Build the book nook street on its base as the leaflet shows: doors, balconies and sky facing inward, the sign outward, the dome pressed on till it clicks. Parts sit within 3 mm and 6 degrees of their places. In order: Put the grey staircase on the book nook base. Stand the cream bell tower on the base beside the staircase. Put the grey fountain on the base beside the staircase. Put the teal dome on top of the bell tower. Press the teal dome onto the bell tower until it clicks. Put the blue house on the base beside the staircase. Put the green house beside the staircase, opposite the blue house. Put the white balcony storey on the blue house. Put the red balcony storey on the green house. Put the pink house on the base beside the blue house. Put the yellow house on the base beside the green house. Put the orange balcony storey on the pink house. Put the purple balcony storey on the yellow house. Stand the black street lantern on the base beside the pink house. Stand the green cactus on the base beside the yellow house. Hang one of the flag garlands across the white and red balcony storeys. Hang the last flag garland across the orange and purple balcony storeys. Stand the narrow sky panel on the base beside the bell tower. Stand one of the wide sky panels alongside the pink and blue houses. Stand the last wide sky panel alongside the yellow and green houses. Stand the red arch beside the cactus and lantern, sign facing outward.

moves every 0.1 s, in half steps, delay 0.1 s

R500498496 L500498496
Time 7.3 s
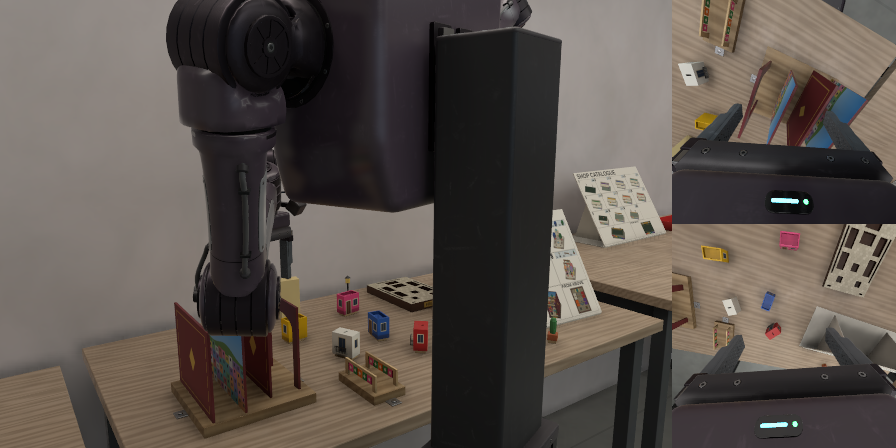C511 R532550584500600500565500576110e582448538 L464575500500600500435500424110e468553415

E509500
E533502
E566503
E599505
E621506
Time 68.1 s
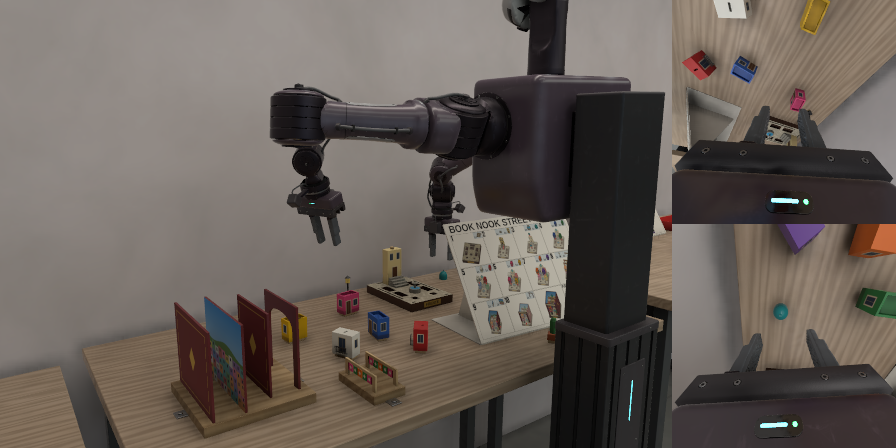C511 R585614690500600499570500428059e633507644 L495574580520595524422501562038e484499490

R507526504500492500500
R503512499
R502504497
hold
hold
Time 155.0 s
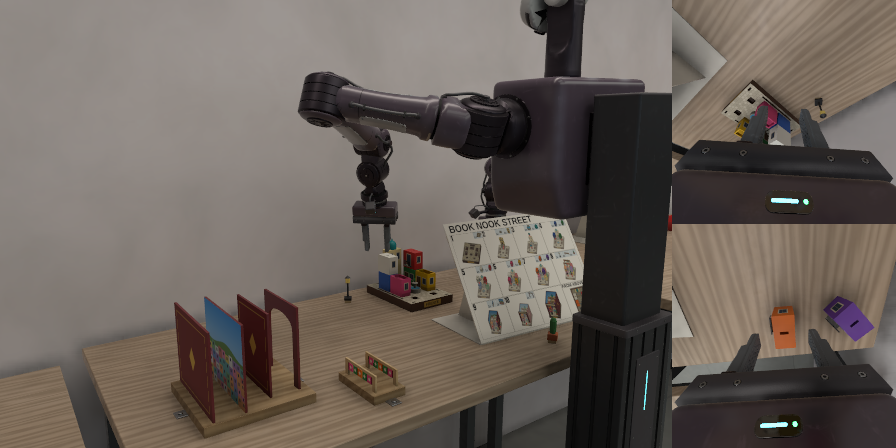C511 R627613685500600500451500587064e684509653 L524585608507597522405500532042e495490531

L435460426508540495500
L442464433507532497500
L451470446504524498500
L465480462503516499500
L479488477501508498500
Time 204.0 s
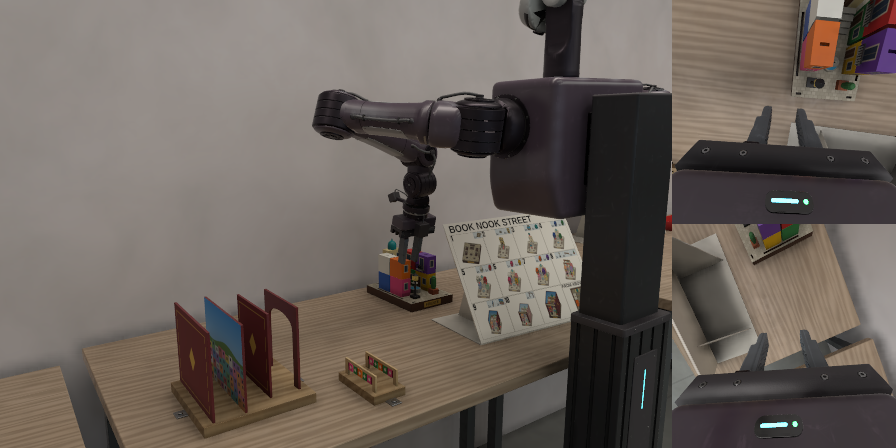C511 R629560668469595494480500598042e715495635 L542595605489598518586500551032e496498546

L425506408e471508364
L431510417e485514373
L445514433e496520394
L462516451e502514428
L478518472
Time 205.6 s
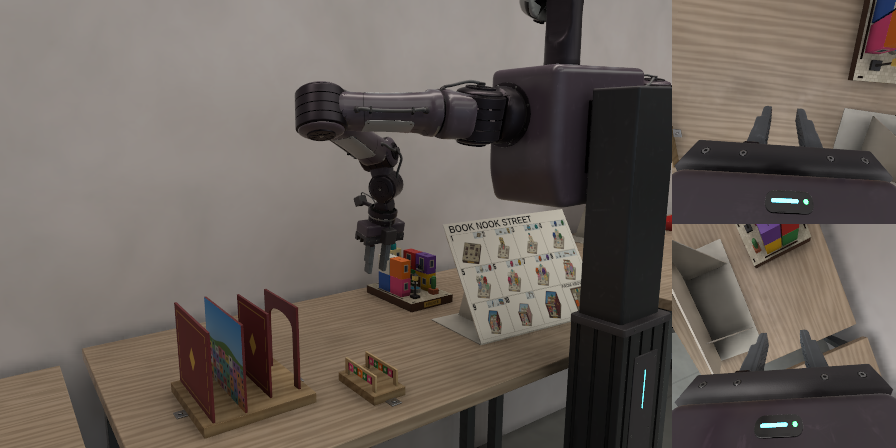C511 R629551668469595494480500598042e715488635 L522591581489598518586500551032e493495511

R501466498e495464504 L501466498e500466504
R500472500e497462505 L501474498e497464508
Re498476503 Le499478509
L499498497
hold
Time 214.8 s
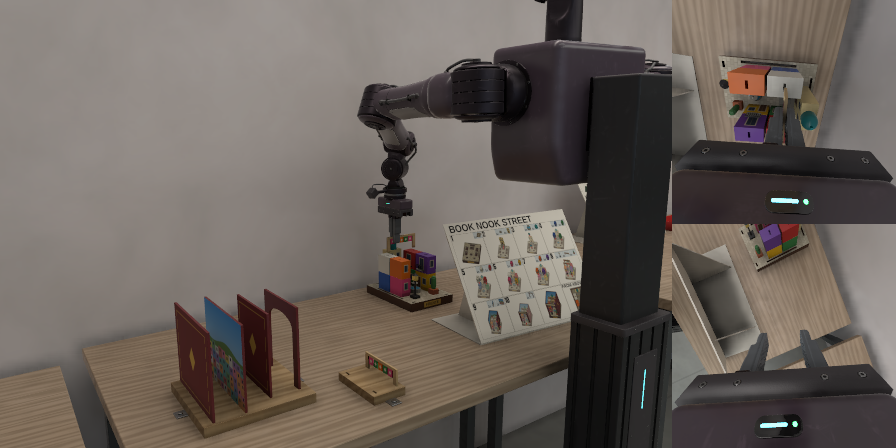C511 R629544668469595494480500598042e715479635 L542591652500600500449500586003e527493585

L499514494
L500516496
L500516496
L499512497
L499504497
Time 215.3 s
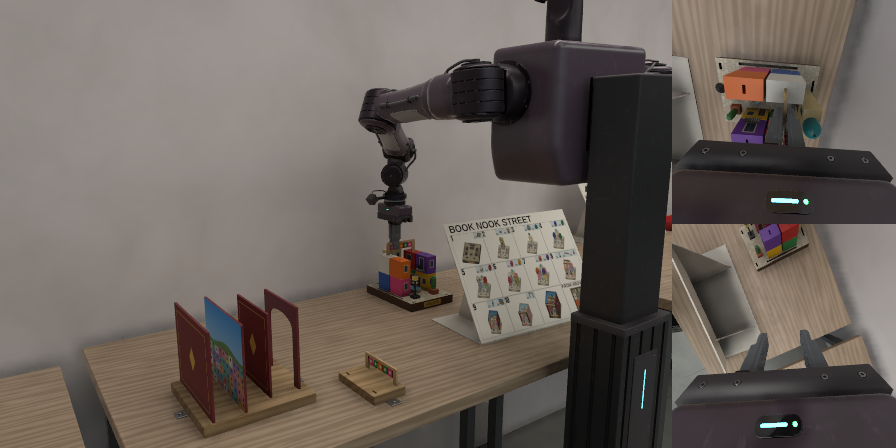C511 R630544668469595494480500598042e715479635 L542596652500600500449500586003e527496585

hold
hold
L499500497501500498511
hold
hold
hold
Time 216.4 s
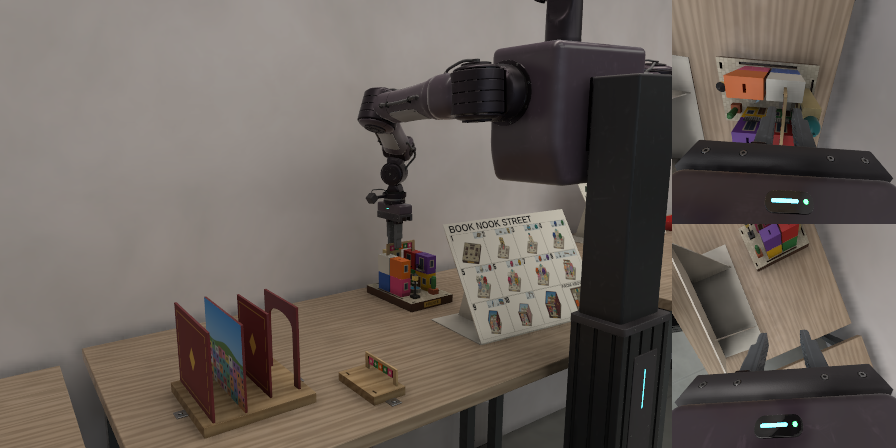C511 R630544668469595494480500598042e715479635 L542594652500600500449500586028e526495585

L491460461500506500500
L486472432500512500500
L481482406500518500500
L478488387500524500500e431478426
L479492383500530500500e435478419
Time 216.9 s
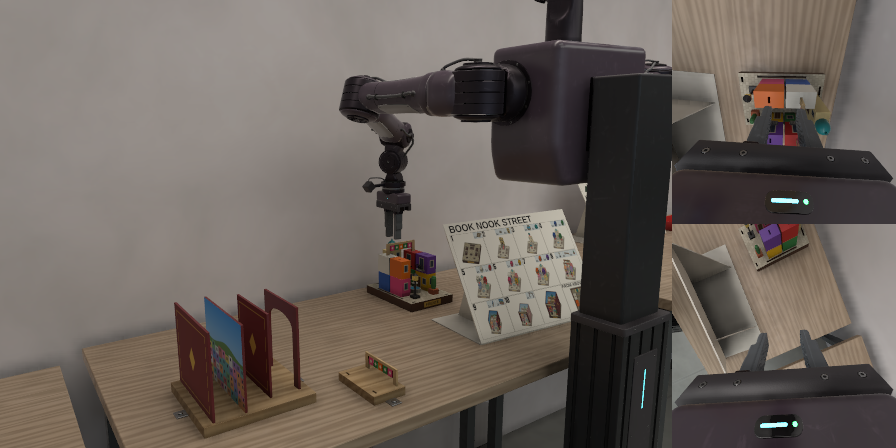C511 R630544668469595494480500598042e715479635 L540585639500600500456500590032e513489574

L480496381500532500500e445484418
L479498386500534500500
L478502387498534499500
L479502386498536499500
L478500387500538500500
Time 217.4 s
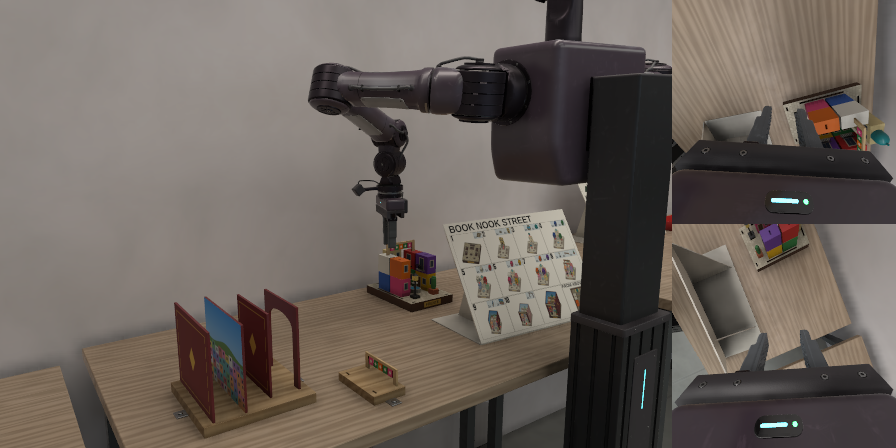C511 R630544668469595494480500598042e715479635 L534584607500600501485499599032e498484550

L477500389500538500500
L478500387497538501500
L480500389499540502500
L479500390500540500500
L479500390500540500500
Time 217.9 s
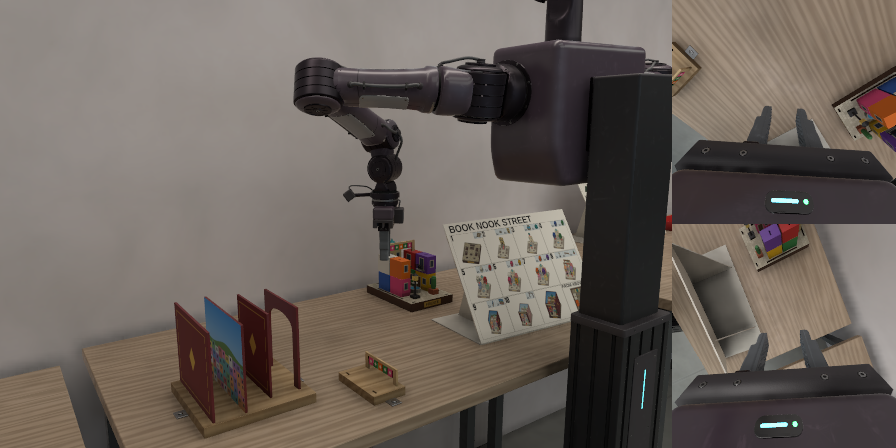C511 R629543668469595494480500598042e715479635 L528584577500600501522499597032e492485519

L481500391500538500500
L482502390500538500500
L482506390500538500500
L482512390497538501500e588510374
Re496498502 L479522390497536501500e593488396
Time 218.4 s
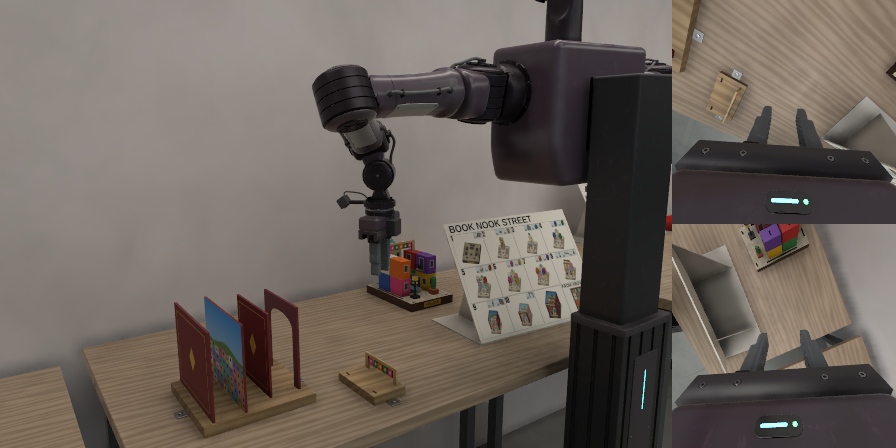C511 R629543667469595494480500598042e715479635 L522585547501600501556499583032e506493478

L479540397499532502500e591484418
L483556409499530502500
L487574430502528501500
L491590447500526500500
L492586467500520500500e452488531
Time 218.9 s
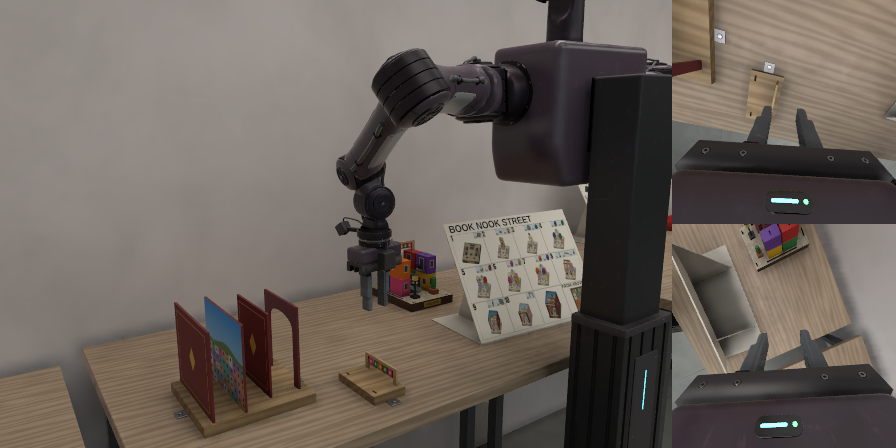C511 R630543667469595494480500598042e714479635 L518598522501600500578499562032e527489459

L496574483502514501500e438488546
L500552493502508501500e451496540
L502530497e469502528
L504512498
L503502499
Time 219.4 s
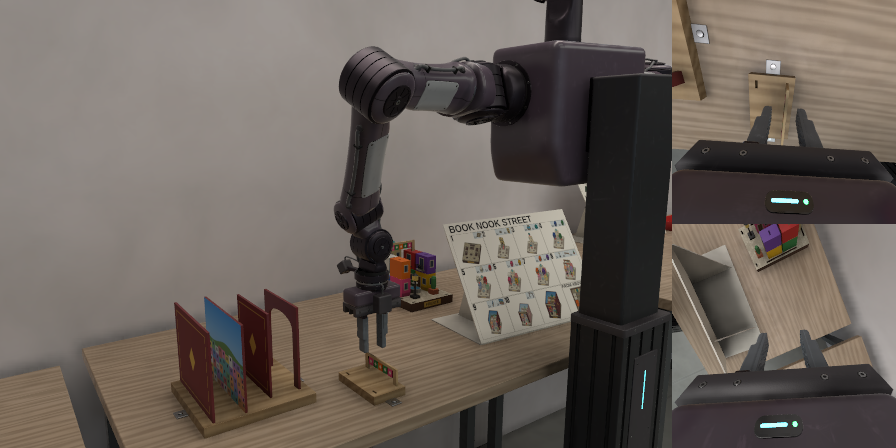C511 R629544668470595494480500598042e714479635 L516616517501600500585499553032e515487468

hold
hold
hold
hold
L503520499500502500492
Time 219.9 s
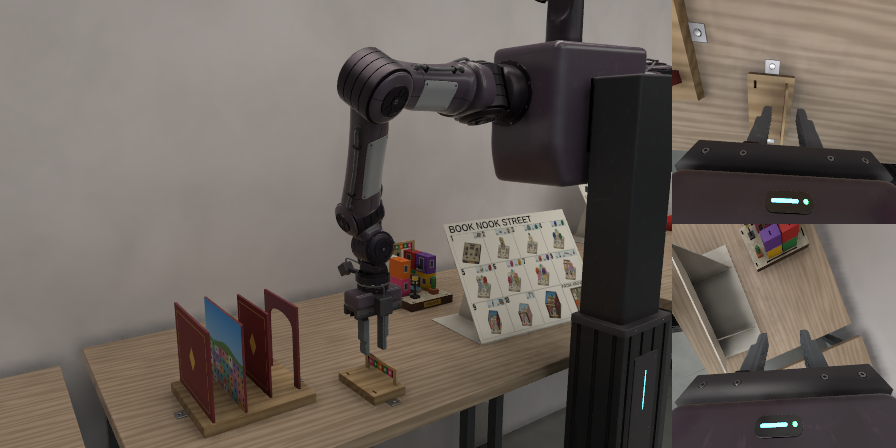C511 R629543667469595494480500598042e714479635 L516616517500600501585499553032e514488469

L503538499e458512545
L503536499
L502524501
L503512499
hold
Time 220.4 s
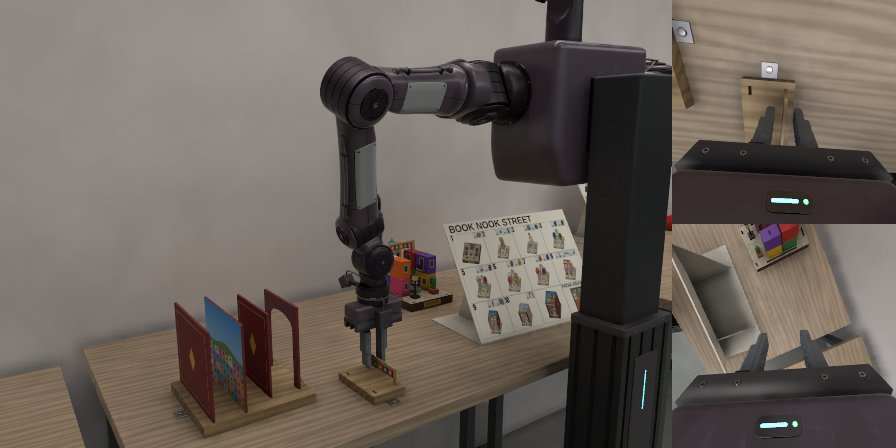C511 R629544668470595494480500598042e714479635 L516623518500600500585499552024e508490476

hold
L501498498499500502476
hold
hold
hold
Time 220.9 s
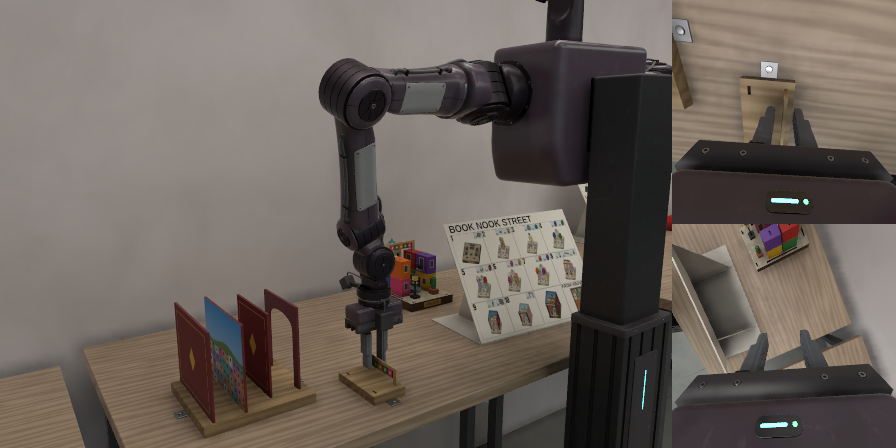C511 R629543667469595494480500598042e714479635 L517624517500600500585500552018e507490477

hold
hold
hold
hold
L501488498
L501474498e512488484
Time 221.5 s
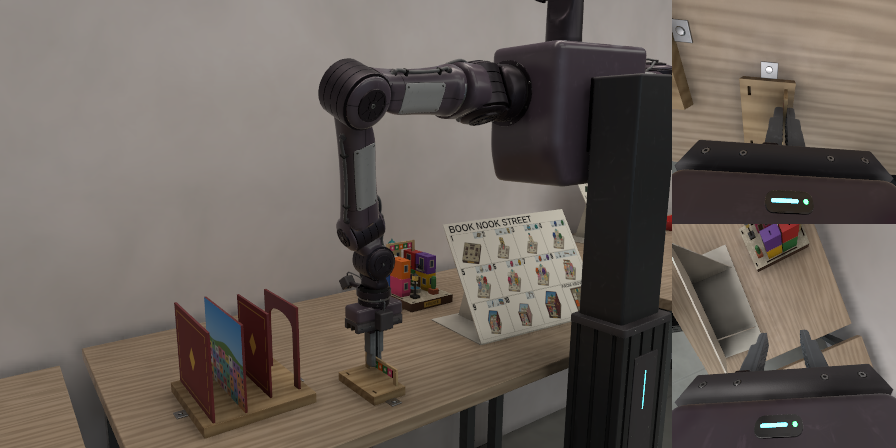C511 R629543667470595494480500598042e714479635 L517624517500600500585500552003e507490477

L500452500501504498500e524474473
L502430501501508498500
L501406510500514500500
L498392522500520500500
L495398542498524499500
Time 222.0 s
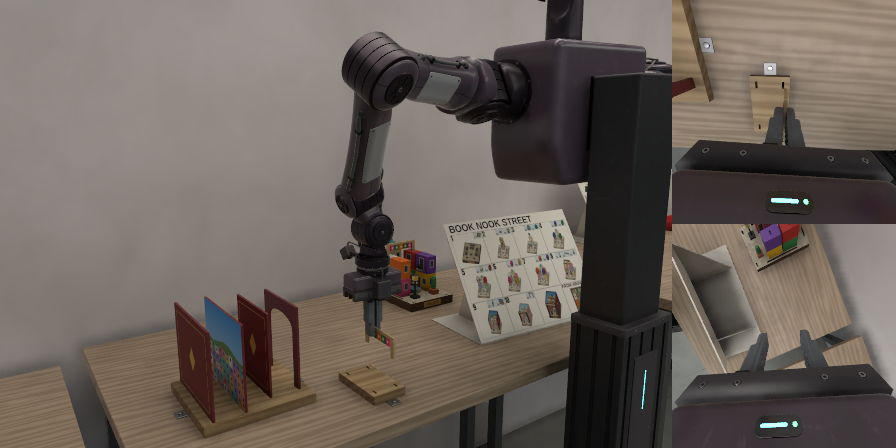C511 R629543667470595494480500598042e715479635 L516605519500600501589500545003e516482467

L491414563498528499500
L488442587498530499500
L485470604500532500500
L487488612500534500500
L490496614500536500500
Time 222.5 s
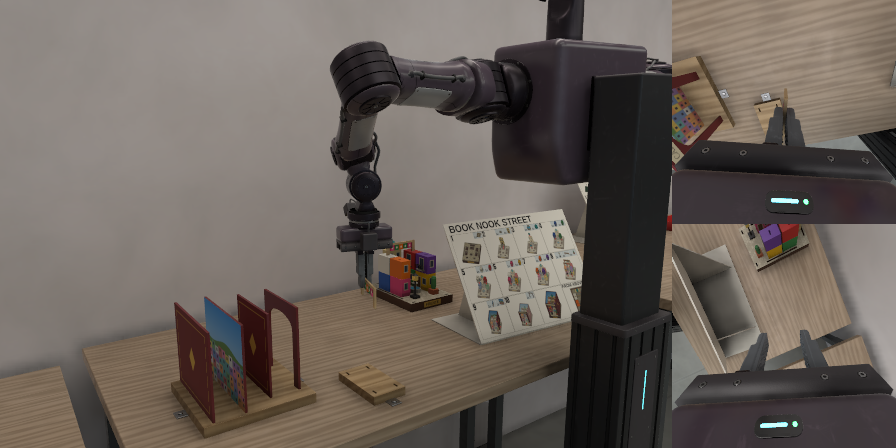C511 R629544668470595494480500598042e714479635 L513588541501600500598499519003e511485472

L499498615500536500500
L506498612502538501500
L512498609502538501500e461526619
L518498608502538501500
L523496611502538501500
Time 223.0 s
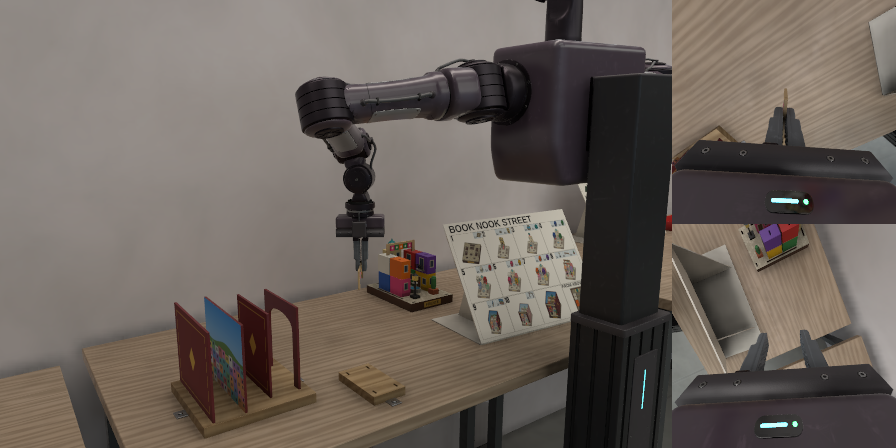C511 R629544667469595494480500598042e715479635 L514588576500600500598500480003e494496509

L532498607500538500500e492506627
L539498604500538500500e501486628
L544498600502538501500e513484623
L551498600502538501500e524482621
L558498595502536501500e535488618
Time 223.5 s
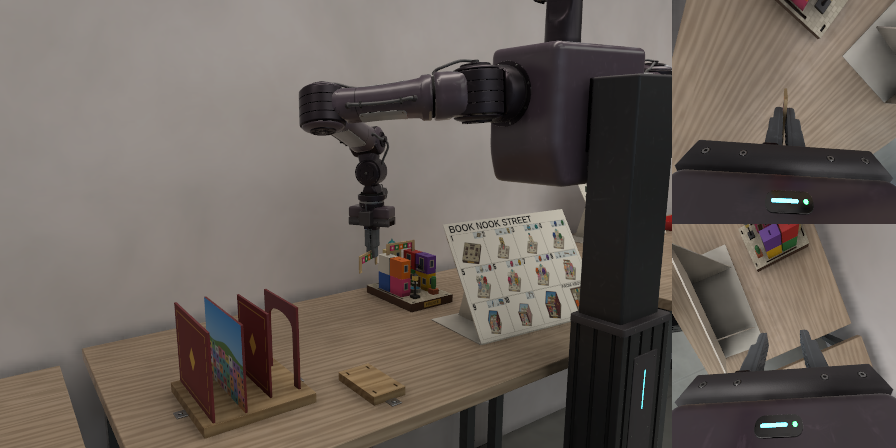C511 R629543668470595494480500598042e715480635 L523588602500600500586500449003e494495536

L564498594502534501500e543494609
L569498590500534500500
L574498586501532498500
L580498583501530498500e570494596
L582500577502526501500e579484592
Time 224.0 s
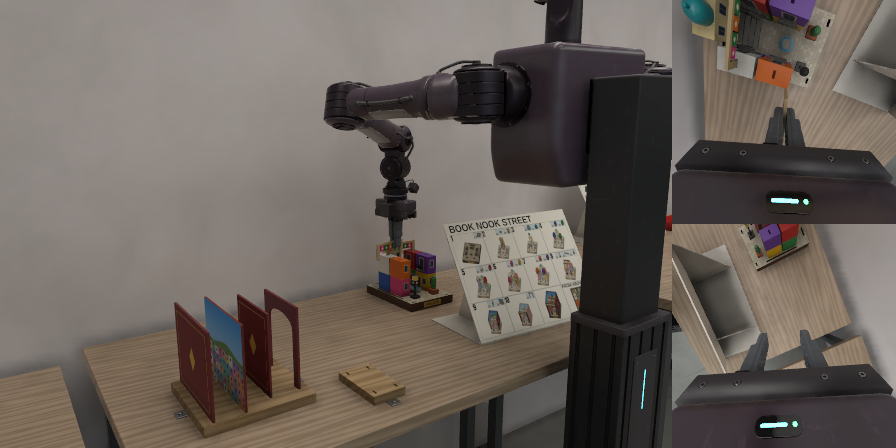C511 R630544668469595494480500598042e715480635 L542588628501600499565499424003e506493566

L578498572502522501500
L564500559503516499500
L546502543501510498500
L524510522501506498500
L507516504
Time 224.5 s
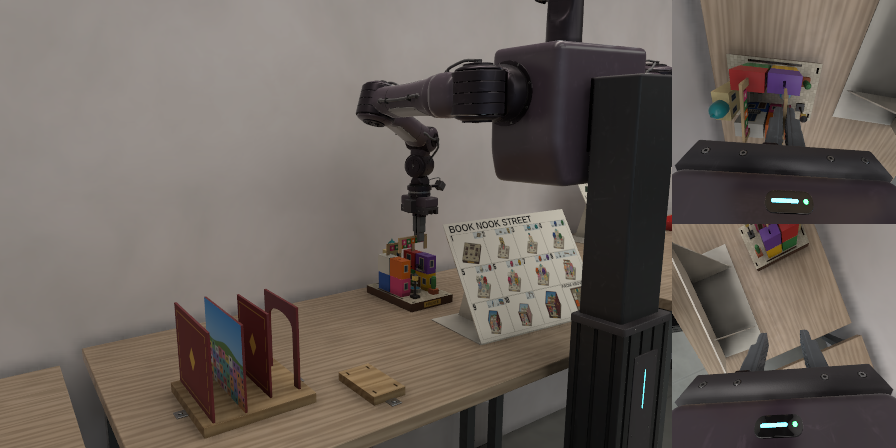C511 R630544668469595494480500598042e715480635 L560589645500600500552499415003e525492584

L499512497
hold
hold
hold
hold
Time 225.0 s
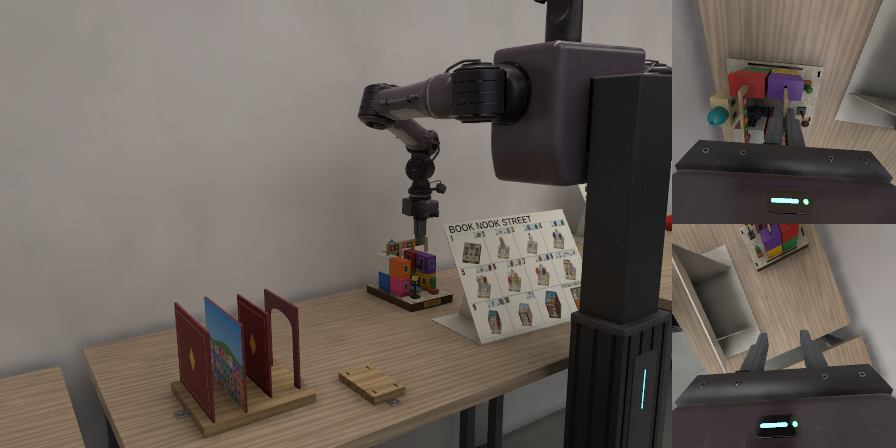C511 R630544668469595494480500598042e715480635 L560591645501600500552500414003e527493585

hold
L497498493
hold
hold
hold
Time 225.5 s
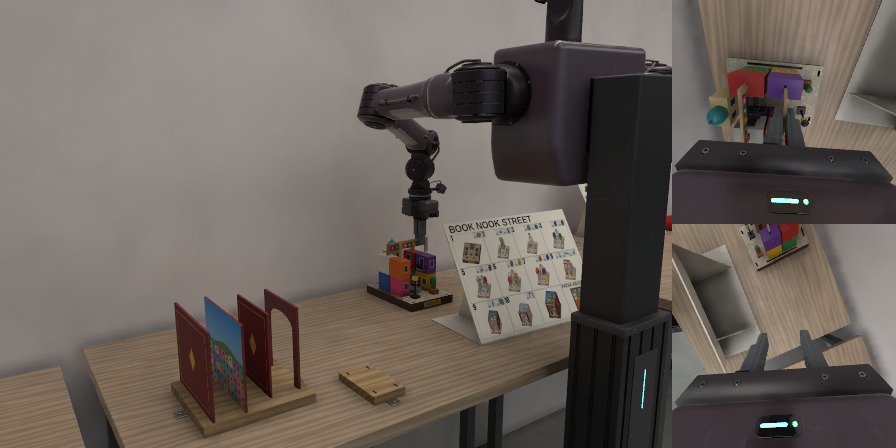C511 R629544668469595494480500598042e715479635 L560591645501600500552500414003e526493585

hold
L499504497
L498510496
L498514496
L499514497
L499514497
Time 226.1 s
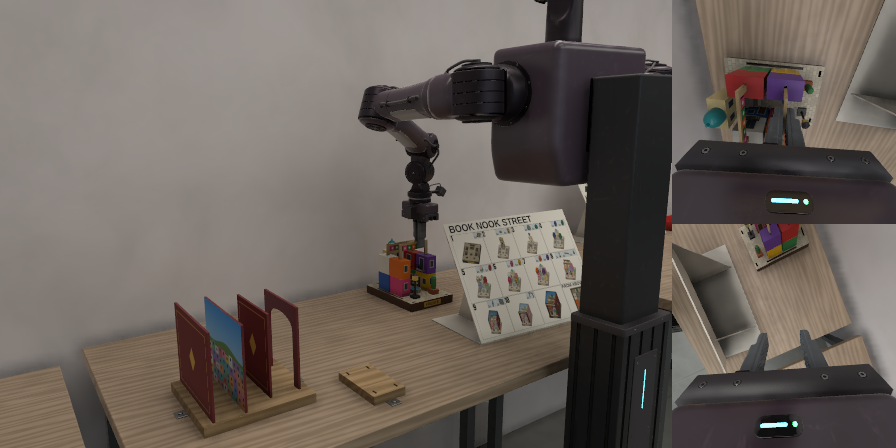C511 R630544668469595494480500598042e715479635 L560593645501600500552500414003e527494585

L499518497500502500500
L499514497
hold
hold
L498502496
L499496497500500500500
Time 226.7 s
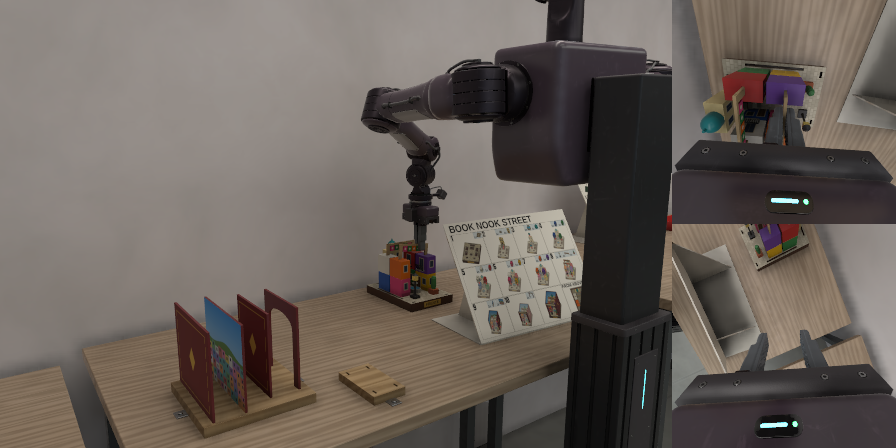C511 R630544668469595494480500598042e715479635 L560595645500600499551500414003e528495586

L501496498
L504496498500502500500
L502498497
L500498496501500498500
L499500494502500497500
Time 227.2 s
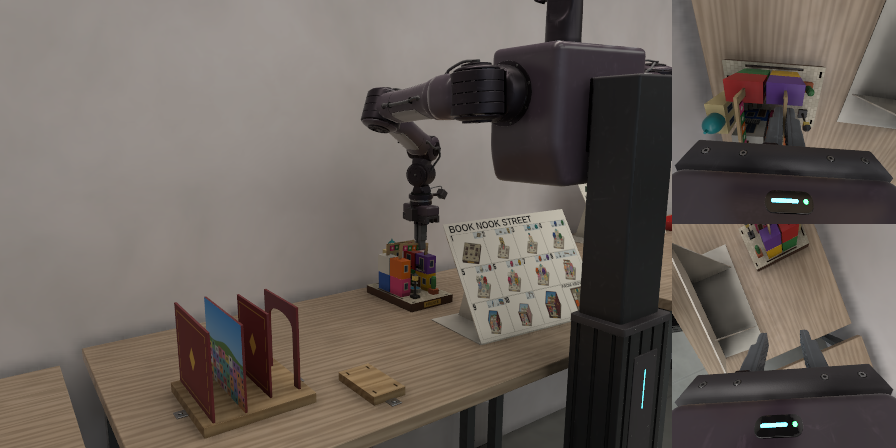C511 R630544668469595494480500598042e715480635 L560595646500600499550499414003e528495586

L498502496
L499502497501502498500
L499502497502502497500
hold
L498500496502500497500
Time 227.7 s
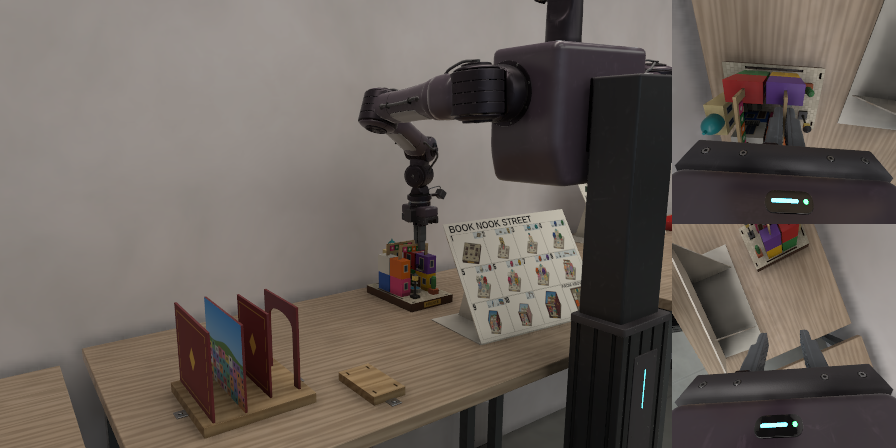C511 R630544668469595494480500598042e715479635 L560595646503600501550499413003e527496585

hold
L499500497502500497500
hold
hold
L500500496501500498500
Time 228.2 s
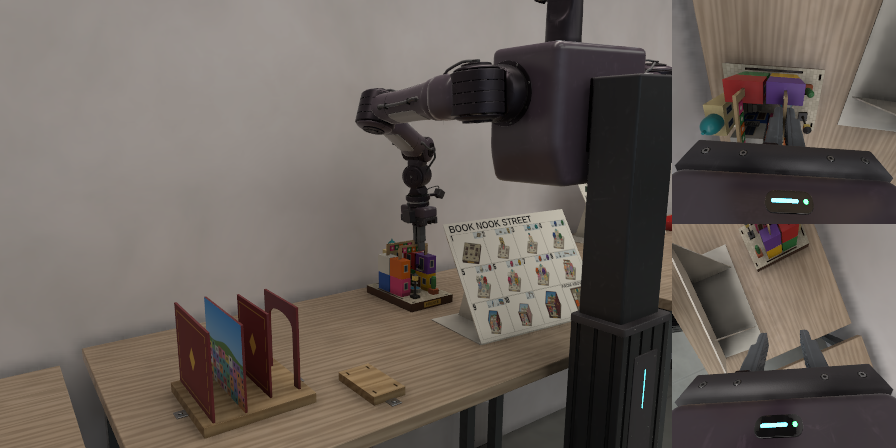C511 R629544668469595494480500598042e715479635 L560596645505600502550499413003e525496584

L499500494502498497500
L498500496503498495500
L498502496503500495500
L498502496503502495500
L498502496502500497500
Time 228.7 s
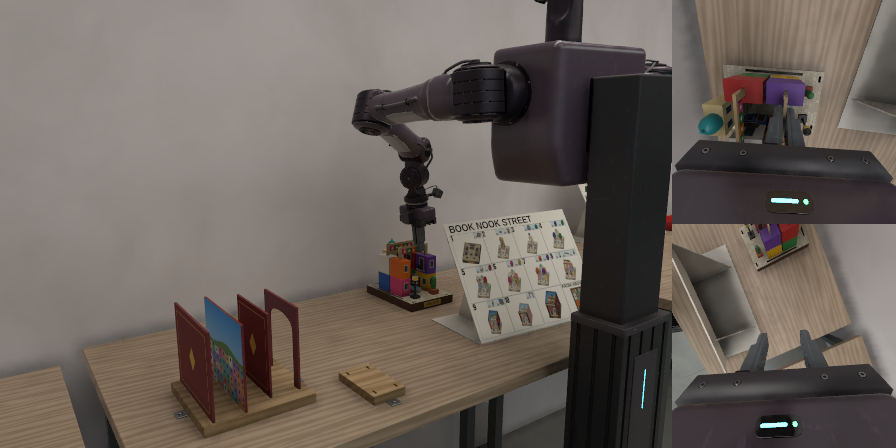C511 R629544668469595494480500598042e715479635 L560596645509600504550499413003e523496582

hold
hold
L499500497501500498511
hold
hold
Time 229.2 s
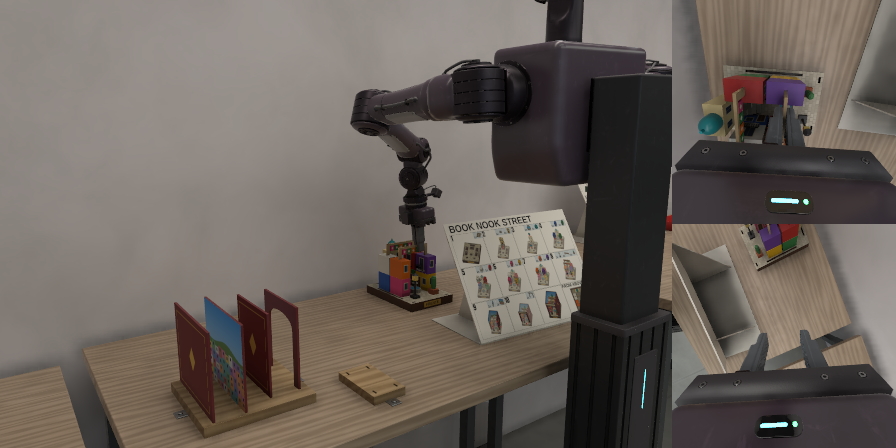C511 R630544668469595494480500598042e715479635 L560596645510599505550499414003e522497581

hold
hold
hold
L500492496
L500482496
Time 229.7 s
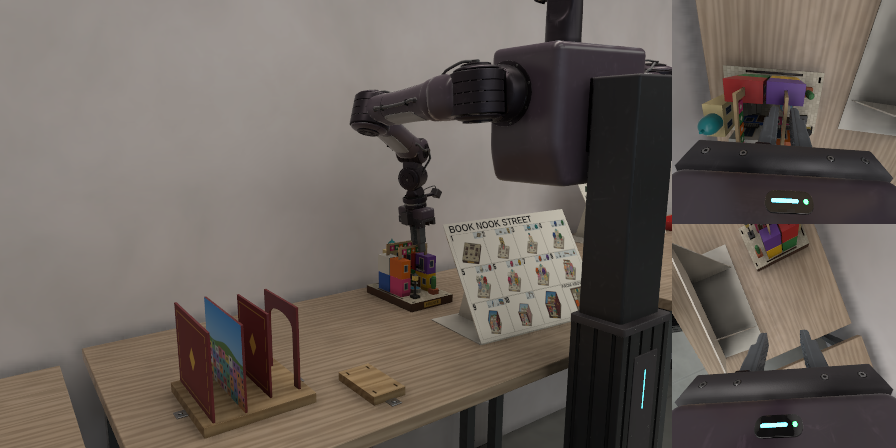C511 R629544668469595494480500598042e715480635 L560596645510599505550499414014e521497581

L499468494500500500518
L496458495
L487458487499488502500
L475466472498472503500
L463472461497456505500
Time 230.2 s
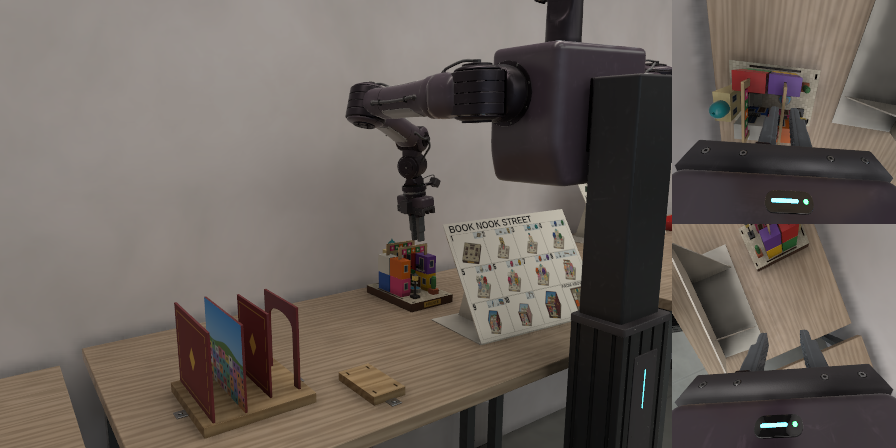C511 R630544668469595494480500598042e715480635 L558587643509599505556499417021e519493579

L454472453497440505500
L452474451494432506500e470476472
L456476454492428505500e482458479
L459478456491426504500e487452483
L461480457489424503500e491458485
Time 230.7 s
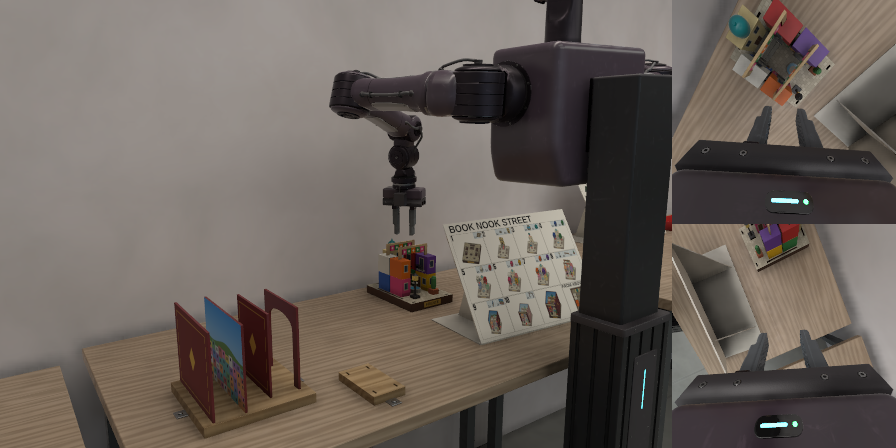C511 R629543668469595494480500598042e715480635 L546580632501600503593500464032e510487571

L463480458490424501500e490466482
L463480458491424499500e488476478
L463482458491424499500e484482473
L464482459491422499500e481488469
L468482461490422496500e482486468
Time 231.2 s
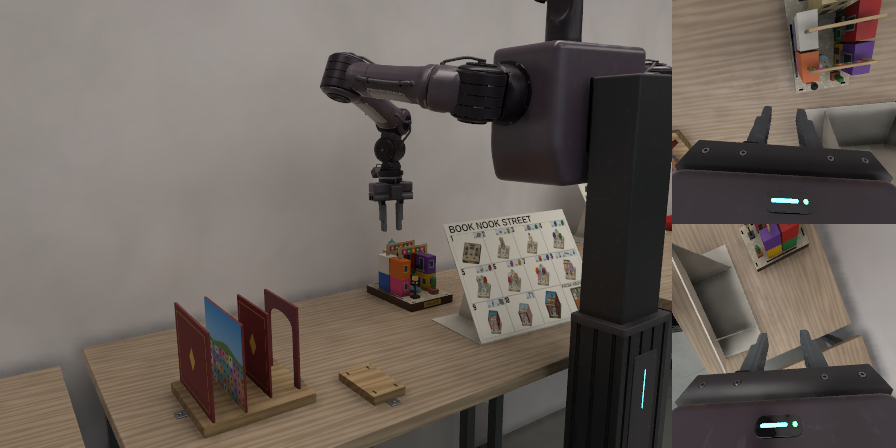C511 R629543668469595494480500598042e715479635 L536575621502600495594500535032e505478563

L469482462492422495500e479492461
L468482464493424493500e475502454
L468482464495424492500e473508445
L468482461495422492500e474504439
L467482463496422491500e480496438
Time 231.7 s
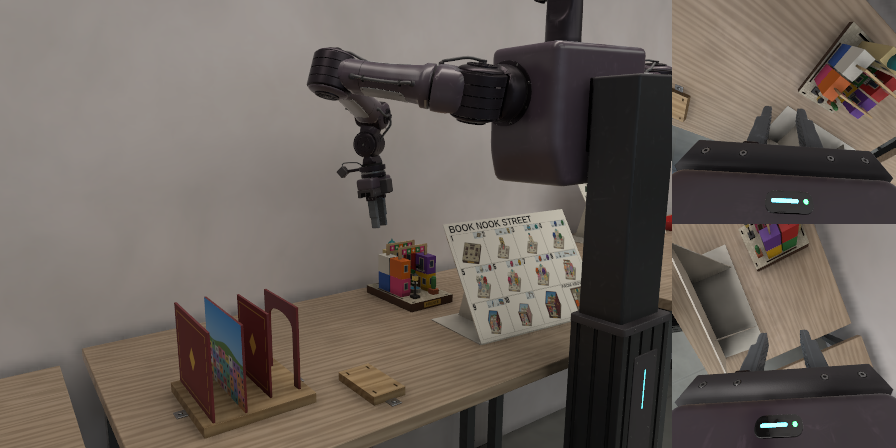C511 R629544668469595494480500598042e715479635 L527570611513599494545500589032e499477550

L466480464498424492500e482500435
L466480464499424490500e480512422
L464480463501426491500e486516421
L462480462501426491500e491516416
L461478461504428490500
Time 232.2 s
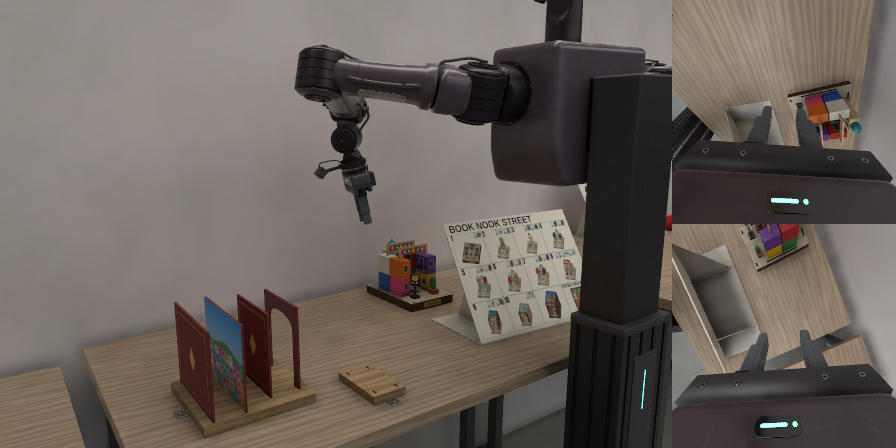C511 R629544668469595494480500598042e715480635 L517565602522597506474500597032e493478528

L457478459505432492500
L459480460504440493500
L463482465503452495500
L472484473502466497500
L481490481501478498500
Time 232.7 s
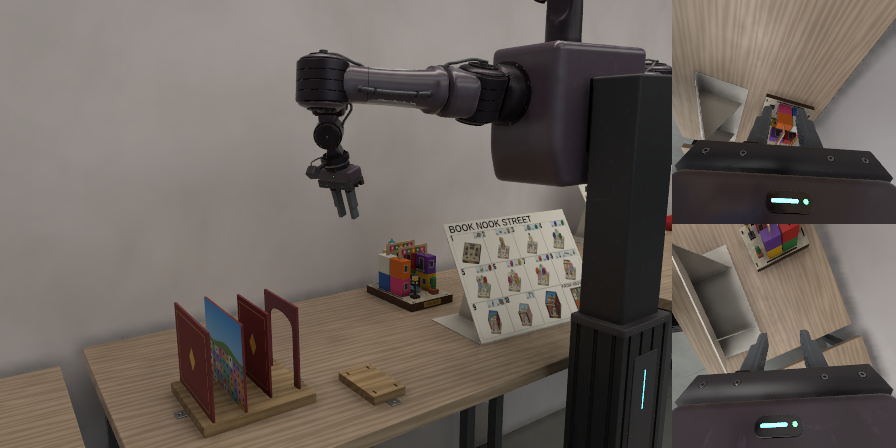C511 R629543667469595494480500598042e715480635 L506560592520595523426500568032e494484504

L490494489500488500500
hold
hold
hold
hold
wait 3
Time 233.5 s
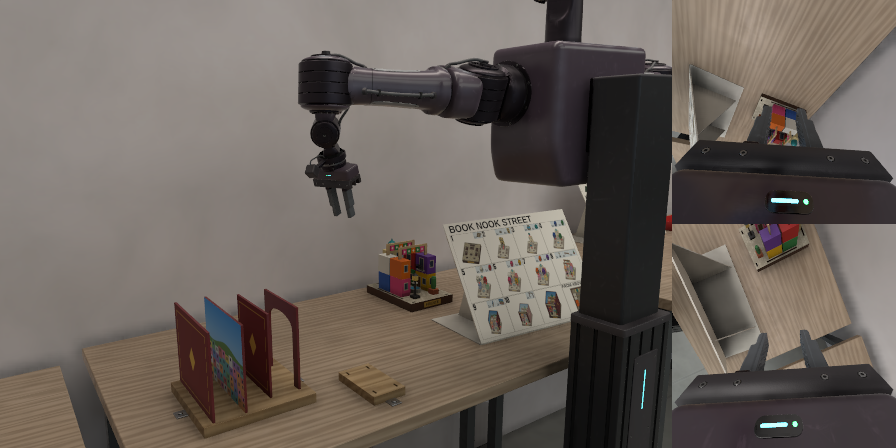C511 R629543667469595494480500598042e715480635 L504559590519595524421500562032e496485500

R501494498 L503494499
R501482498e496480502 L503482499e499478506
R501466498e496466502 L501466498e497464505
R502452497e495456504 L501452498e500458504
R502452497e495456504 L502452497e498458503
R501456498e495456504 L502458497e500458504
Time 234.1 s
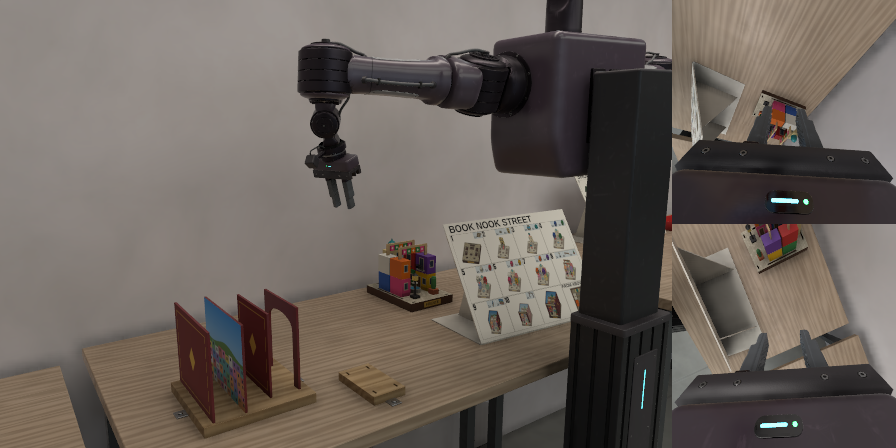C511 R629537668470595494480500598042e715474635 L504552591519595524421500562032e496479500

R501462498e495460504 L500462496e500462504
R501464498e495462504 L501464498e500462504
R501472498e498464503 L501472498e499464506
Re498474503 Le499476506
hold
